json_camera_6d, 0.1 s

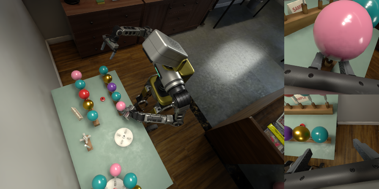R -296 -345 1181, -53 66 53, -67 -71 22, 110. L -178 121 1181, -80 -22 55, 51 -74 44, 36. Base. Camera 1207, 16 -43 -89
{"right": {"position": [-0.296, -0.345, 1.181], "rotation": [-0.515, 0.239, -0.823, -0.672, -0.708, 0.215], "gripper": 0.110}, "left": {"position": [-0.178, 0.121, 1.181], "rotation": [-0.310, -0.635, -0.708, 0.508, -0.740, 0.441], "gripper": 0.036}, "base": [0.000, 0.000, 0.000]}

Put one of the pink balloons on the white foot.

{"right": {"position": [-0.296, -0.345, 1.181], "rotation": [-0.515, 0.239, -0.823, -0.672, -0.708, 0.216], "gripper": 0.110}, "left": {"position": [-0.178, 0.121, 1.181], "rotation": [-0.317, -0.631, -0.708, 0.509, -0.743, 0.434], "gripper": 0.000}, "base": [0.000, 0.000, 0.000]}
